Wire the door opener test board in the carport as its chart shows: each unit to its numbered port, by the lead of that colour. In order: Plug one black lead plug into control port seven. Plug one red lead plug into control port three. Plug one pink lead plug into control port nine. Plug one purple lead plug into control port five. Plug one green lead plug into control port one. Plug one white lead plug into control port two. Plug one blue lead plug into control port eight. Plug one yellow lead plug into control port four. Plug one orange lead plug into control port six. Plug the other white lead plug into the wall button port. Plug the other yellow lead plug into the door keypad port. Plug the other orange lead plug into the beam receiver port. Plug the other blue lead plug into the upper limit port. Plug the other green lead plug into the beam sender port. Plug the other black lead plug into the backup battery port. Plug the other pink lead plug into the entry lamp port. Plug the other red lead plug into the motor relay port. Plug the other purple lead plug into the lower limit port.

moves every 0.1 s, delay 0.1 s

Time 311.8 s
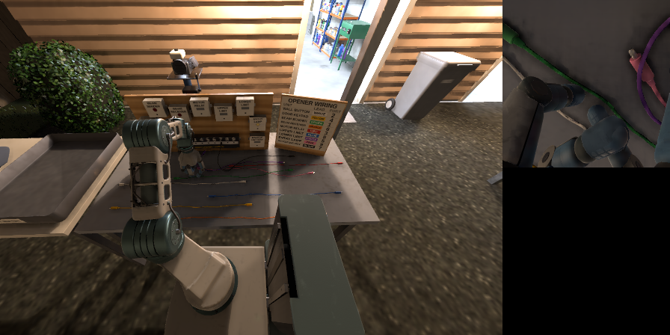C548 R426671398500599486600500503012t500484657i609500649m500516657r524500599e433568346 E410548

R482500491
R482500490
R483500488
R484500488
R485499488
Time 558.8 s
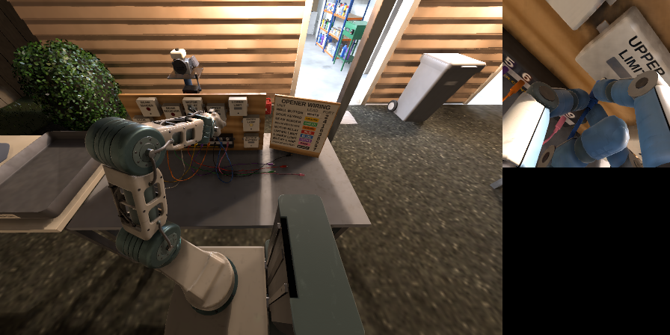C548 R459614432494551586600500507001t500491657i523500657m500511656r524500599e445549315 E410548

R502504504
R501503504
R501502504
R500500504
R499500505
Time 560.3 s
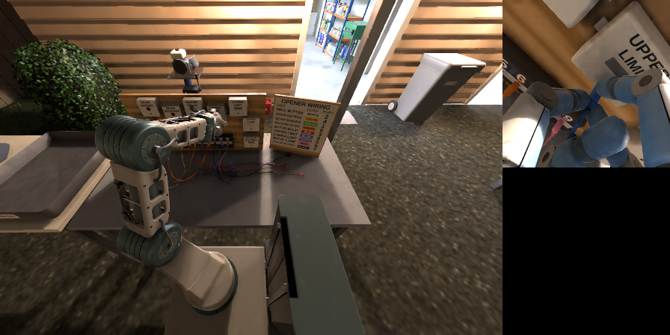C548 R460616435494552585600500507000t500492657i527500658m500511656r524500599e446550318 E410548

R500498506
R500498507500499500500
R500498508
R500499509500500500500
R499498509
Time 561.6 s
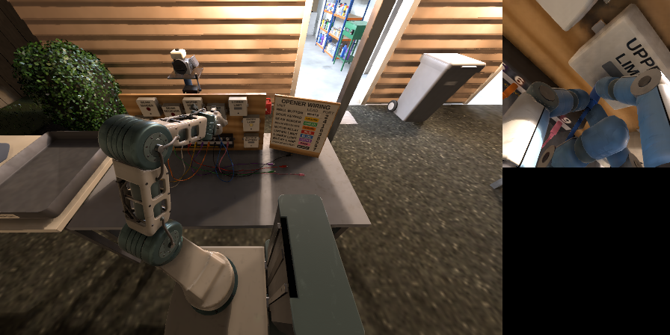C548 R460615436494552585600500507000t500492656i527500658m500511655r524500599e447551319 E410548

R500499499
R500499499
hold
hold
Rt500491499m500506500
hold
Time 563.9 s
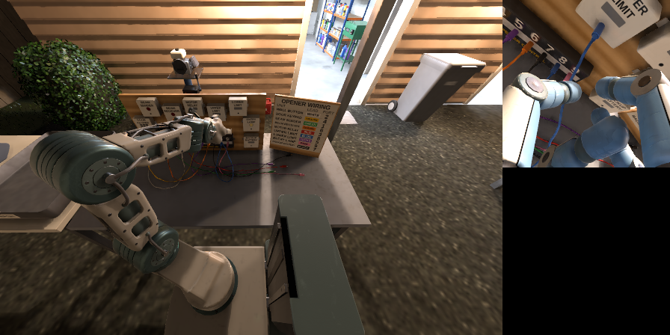C548 R468611409507561579600500492022t500480658i527500658m500521657r524500599e438545296 E410548

R528516452487518503500
R531518464485520504500
R534520479484522505500
R536521497484523507500
R536521509484524509500
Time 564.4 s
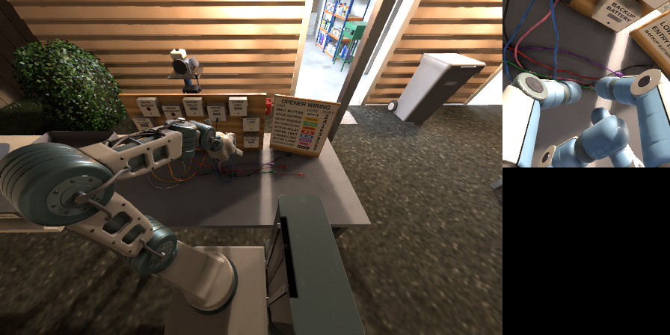C548 R484621387525579556591500458022t500480657i526500658m500520657r524500599e436545291 E410548

R537521515485523510500
R537520517487523510500
R537520517489523511500
R537521518490522512500
R538521517491522513500
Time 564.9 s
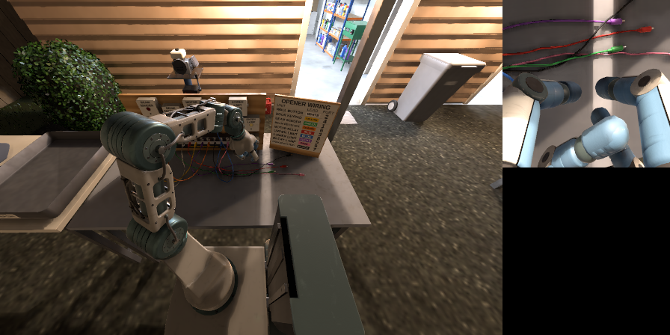C548 R504632393525594521564500424022t500480657i526500658m500520657r524500599e452550321 E410548

R538521516492522514500
R538523516494522515500
R536527515495520514500
R527532511497516511500
R517535507499511508500e531526516
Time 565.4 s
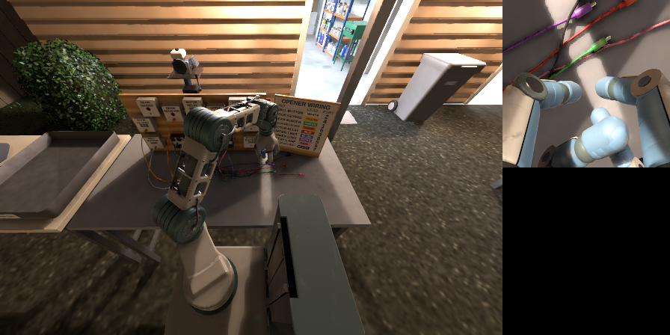C548 R523645401503600500528499404022t500480657i526500658m500520657r524500599e478562346 E410548

R508534503500506504500e518519510
R503531501501502502500e510512505
R500524501
R499517500501500500500
R498509500
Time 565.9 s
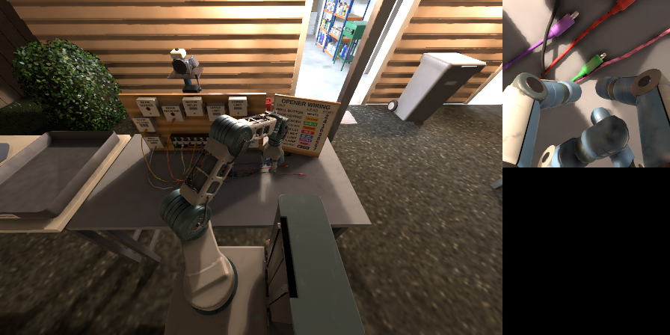C548 R528662403495600498517499402022t500480657i526500658m500520657r524500599e489572352 E410548

hold
hold
hold
Rt500504500i506500499m500495500
hold
Ri507500499
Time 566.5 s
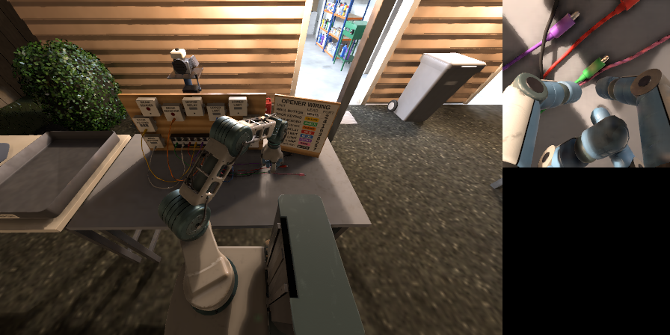C548 R528664403495600499517500402020t500481658i528500658m500520657r524500599e489572352 E410548

Ri509500500
Ri510500500
Ri509500500
Ri505500500
hold
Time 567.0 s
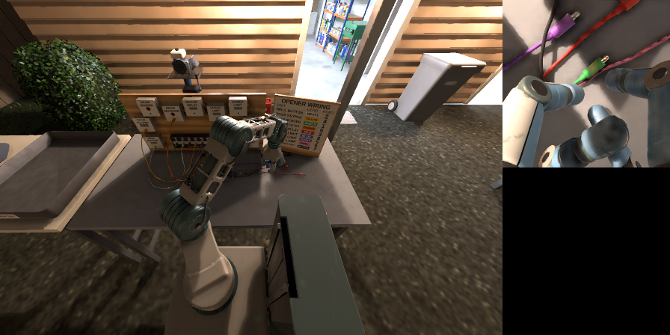C548 R528664403495600499518500402013t500484657i541500657m500516657r524500599e489572352 E410548

hold
R500504502500501500500
R500510505500502500500
R500514507500502500500
R500514507500502500500
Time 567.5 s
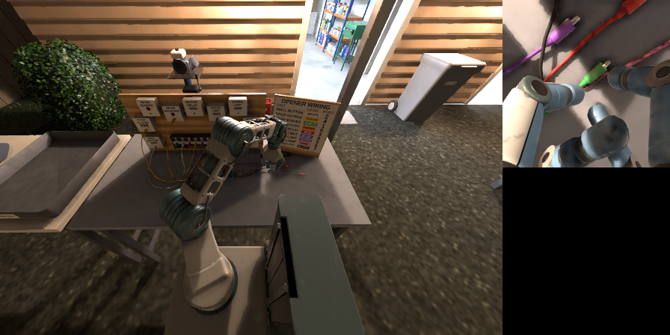C548 R528667405495600499516500401013t500484657i543500657m500516657r524500599e489574353 E410548

R500511504
R501508501
R501505500
R501503500
R500502500i501500501
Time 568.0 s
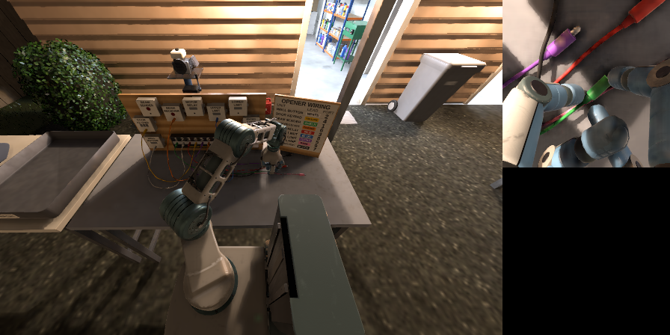C548 R528672406495600499514500401013t500484657i543500657m500516657r524500599e491577355 E410548

hold
hold
hold
R500501500500500499500
R500501500500500498500i499500500
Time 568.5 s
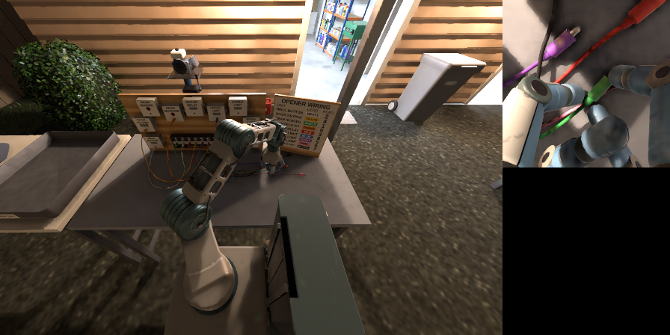C548 R528672407495600499514500401013t500484657i544500658m500516657r524500599e491577355 E410548

R499501500500500498500i498500499
hold
hold
hold
Rt500503500i501500500m500497500
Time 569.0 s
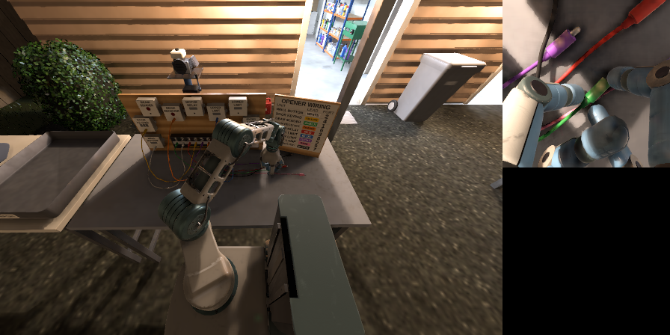C548 R528672407498600499514500401013t500484657i542500657m500516657r524500599e489577355 E410548

Rt500504500i502500501m500495498
Rt500505499i503500501m500495498
Rt500506498i503500501m500494497
Rt500506498m500495498
Rt500506498m500494497
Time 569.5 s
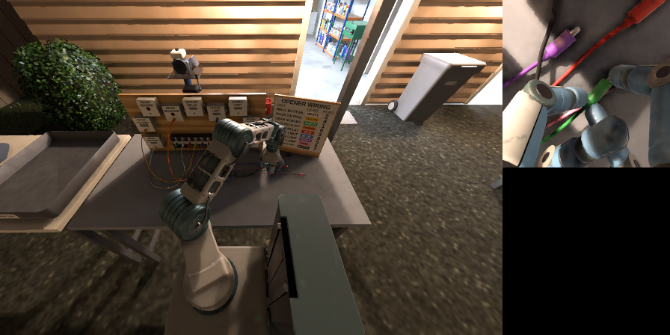C548 R528672407498600499514500401003t500489657i544500658m500511656r524500599e489577355 E410548

Rt500507497i499500500
Ri497500499
Ri496500499
Ri496500499
hold
hold
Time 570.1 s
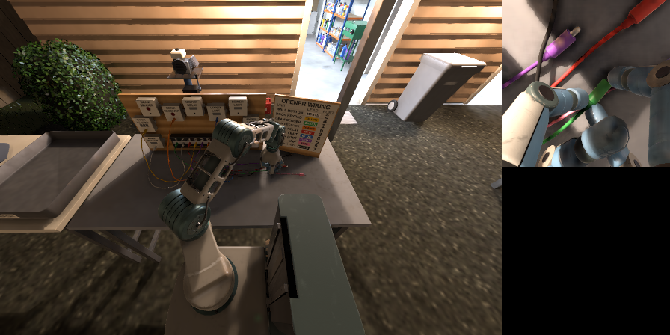C548 R528672407498600499514500401002t500491657i542500657m500512656r524500599e489577355 E410548

R500496500i502500501
R500492500i503500501
R500487500
R500484500i501500500
R500486500i499500500
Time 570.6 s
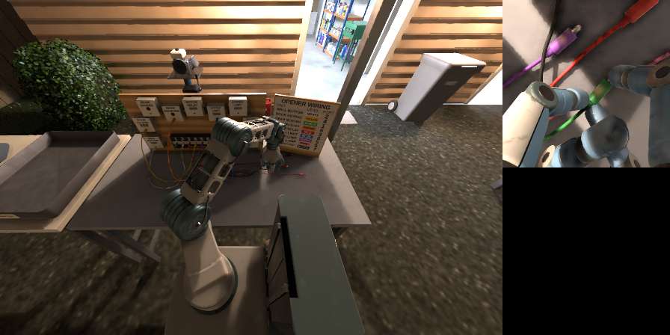C548 R528668407498600499514500401002t500491657i544500658m500512656r524500599e489575355 E410548

R500491500
R500495500
hold
hold
hold
Ri490500500
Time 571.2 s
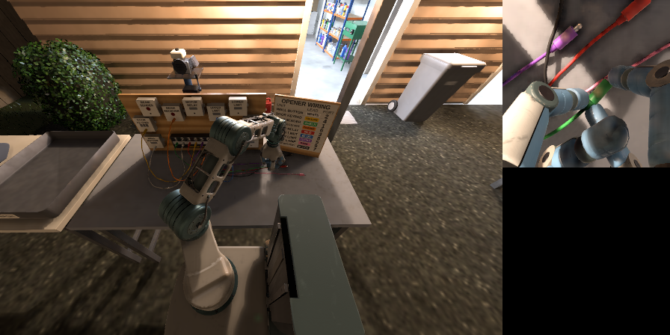C548 R528665406498600499514500401002t500491657i543500658m500512656r524500599e488573354 E410548

hold
Ri491500499
Ri489500498
Ri489500498
Ri490500498
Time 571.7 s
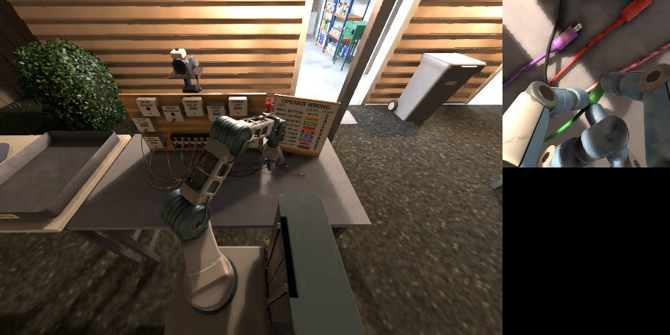C548 R528665406497600499514500401002t500491657i533500657m500512656r524500599e488573354 E410548

hold
hold
hold
Ri497500502
Ri494500501
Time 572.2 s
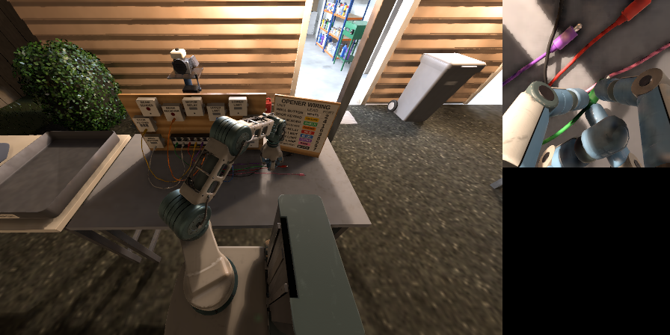C548 R528665406497600499514500401002t500491657i525500656m500512656r524500599e488573354 E410548

hold
Ri495500500
Ri497500499
Ri500500499
hold
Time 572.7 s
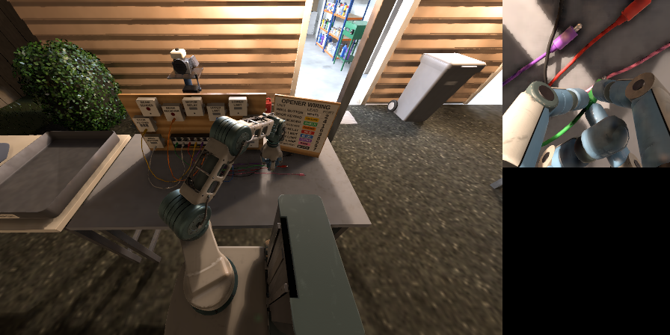C548 R528665406497600499514500401002t500491657i522500659m500512656r524500599e488573354 E410548

hold
hold
R500494500500499499500
R500487500501497498500
R497476497501495497500
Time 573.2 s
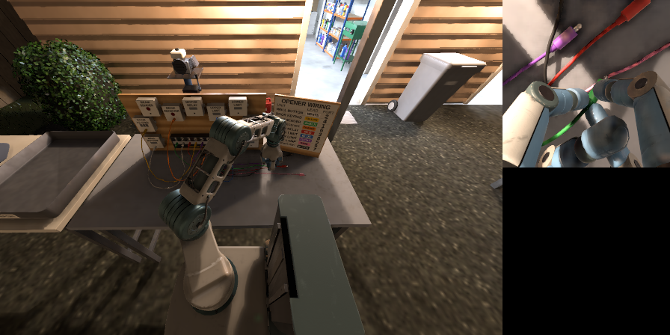C548 R528664406498600499515500401002t500491657i523500658m500512656r524500599e488573354 E410548

R494469492501492496500
R485474483501491497500
R475484474500491498500
R470493469500492498500i502500500
R469498467500493499500i503500499
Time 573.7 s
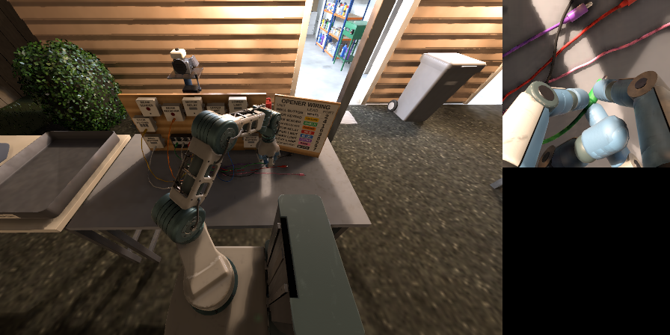C548 R522652400503600502528501404002t500491657i523500658m500512656r524500599e477563345 E410548

R469500467499494499500i503500499
R470500468499494499500
R469500468499494500500
R469501467500493500500i499500501
R469501467500493500500
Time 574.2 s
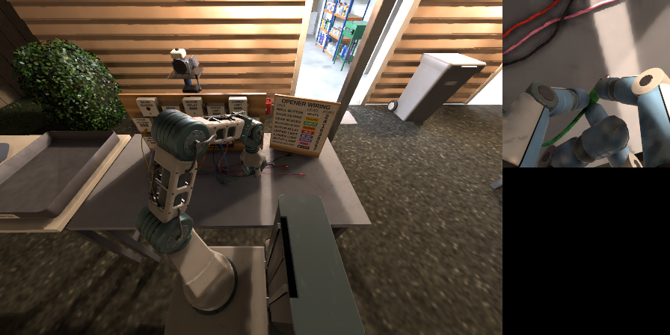C548 R505652382505600503540500408002t500491657i526500657m500512656r524500599e463555329 E410548

R469500467499494499500
R470500468499494499500
R470501468500494500500
R469501468500493500500
R468500469500493499500
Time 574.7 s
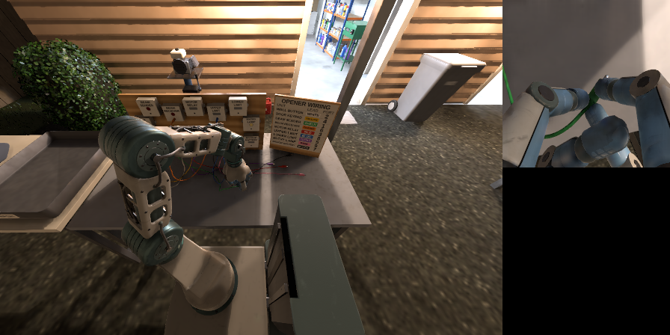C548 R488652364506600504551500414002t500491657i525500658m500512656r524500599e449549312 E410548

R466500472500493499500
R463500476500493499500
R460499482501493498500
R458499487501492497500
R457499492502492497500
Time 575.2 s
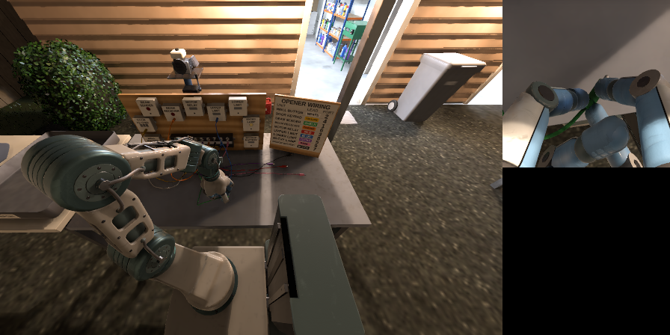C548 R469652350508599507562500422002t500491657i525500658m500512656r524500599e437546293 E410548

R456499496502493498500
R455498498502493498500
R455498498503492497500
R456498498503492497500
R456499498503492498500
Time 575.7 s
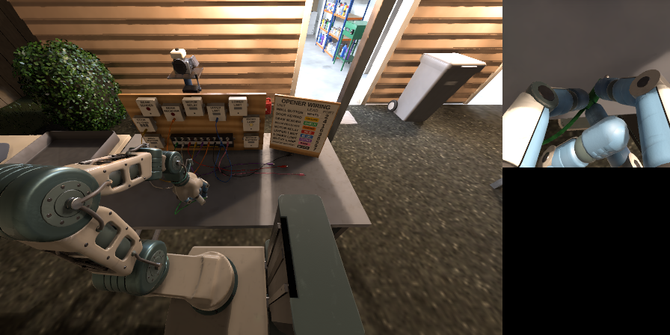C548 R445651348513598513573500432002t500491657i525500658m500512656r524500599e432545281 E410548

R456499499503492498500
R455498498504492498500
R455498498504493498500
R456497499504493498500
R457494501504492497500
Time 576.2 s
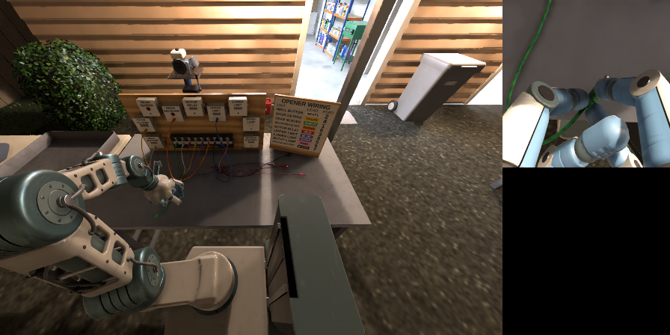C548 R421650347515597521582500443002t500491657i525500658m500512656r524500599e428546278 E410548

R457490503505491497500
R459486505506491498500
R461483507506492498500
R462480510506492497500
R463479511507492497500
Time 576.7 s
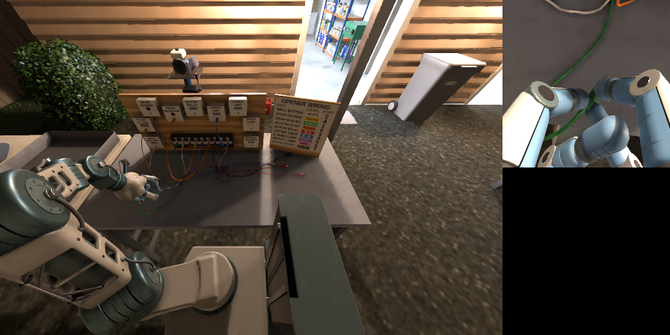C548 R398644350516593533590500456002t500491657i525500658m500512656r524500599e422547278 E410548

R464478511507492497500
R464477511507492498500
R464478511507492498500
R464478511508492498500
R464477512508492498500
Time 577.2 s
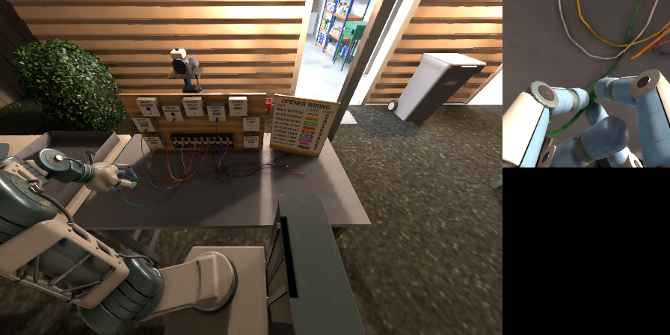C548 R378632356514588546595500470002t500491657i525500658m500512656r524500599e413550279 E410548

R466476514508492498500
R472476519508492499500
R479475525508492499500
R490475531507493499500
R500476535506495499500
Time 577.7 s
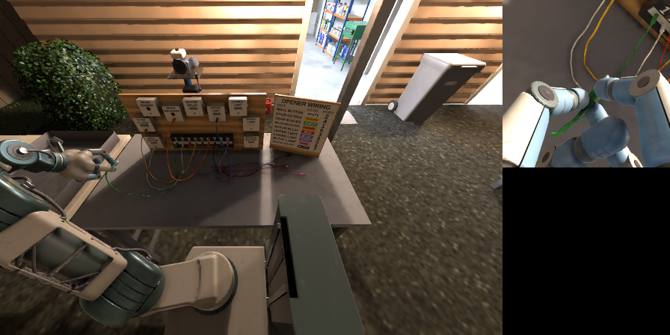C548 R362618366509580560599500484002t500491657i525500658m500512656r524500599e405553283 E410548

R508478538505496500500
R511479538504496500500
R513480537504496500500
R513480537504497500500
R513480537505497500500
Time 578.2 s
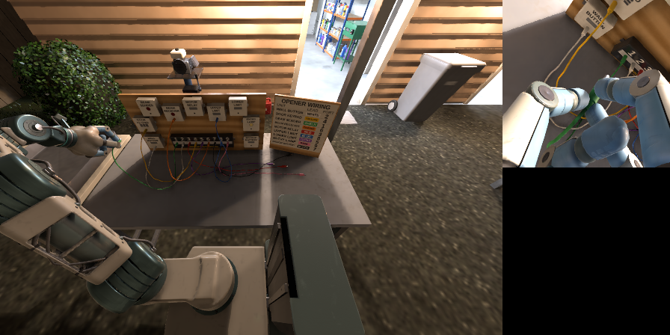C548 R365606385505574567600500493002t500491657i525500658m500512656r524500599e407553292 E410548

R513480538505496500500
R513481537504496500500
R512484536504497501500
R510490536503497501500
R508496534503498500500
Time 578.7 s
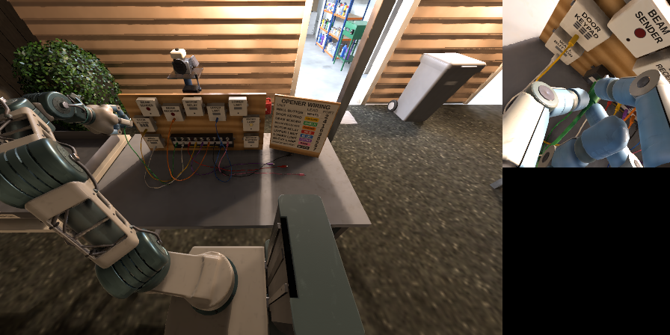C548 R372596406501569573600500499002t500491657i525500658m500512656r524500599e410553302 E410548

R506503532502498500500
R503507527
R502505516
hold
R500499499501500500500
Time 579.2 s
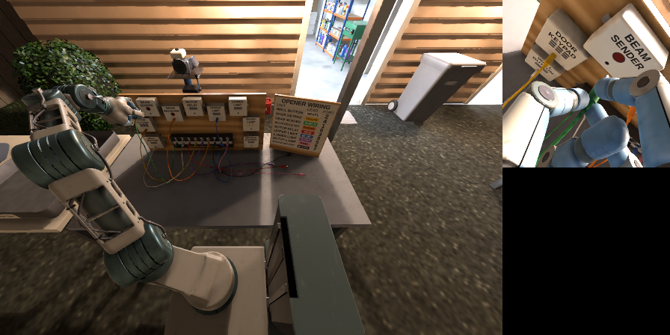C548 R375597421499567574600500501002t500491657i525500658m500512656r524500599e410556312 E410548

R500499499501500500500
hold
R500501501
R500506508
R500512516
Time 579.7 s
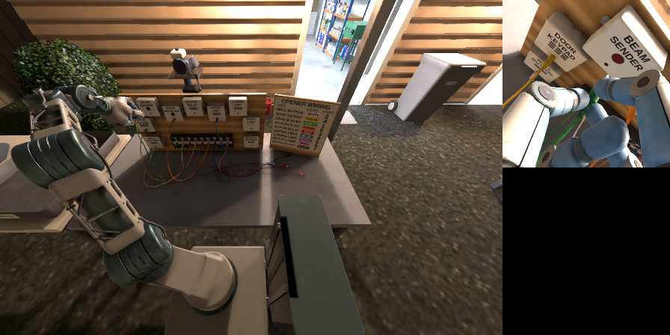C548 R375597421499567575600500501002t500491657i525500658m500512656r524500599e410556312 E410548

R500513517
R500510512
R500505505
hold
hold
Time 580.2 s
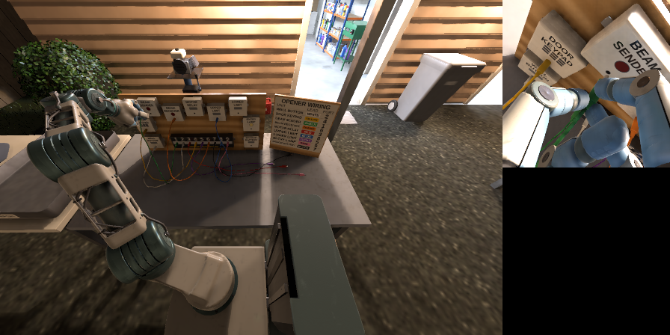C548 R375602427499567575600500501002t500491657i525500658m500512656r524500599e409558318 E410548

R501500503498500500500
R501502506495500500500
R503504510492499500500
R503504511491499500500
R503504509494500500500
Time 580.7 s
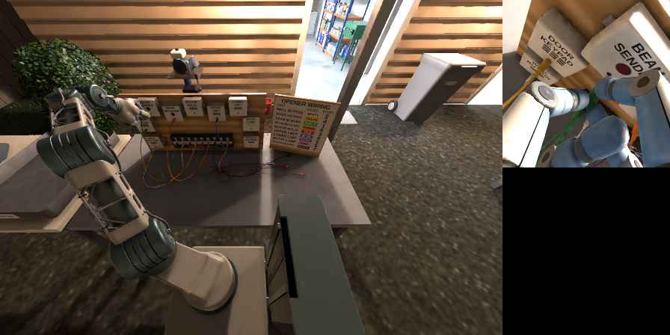C548 R375603430499571570600500502002t500491657i525500658m500512656r524500599e409560323 E410548

R502505505497500500500
R502504502
R503504503
R503505504
R502504503
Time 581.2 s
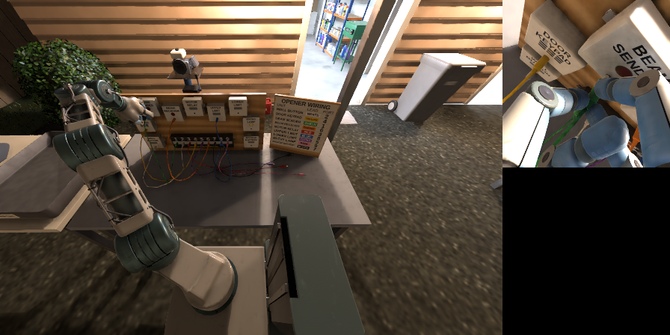C548 R377606433499576565600500502002t500491657i525500658m500512656r524500599e409563328 E410548

R502502503
R501501504i498500500
R501501505i497500499
R500501504
R500501504i496500499
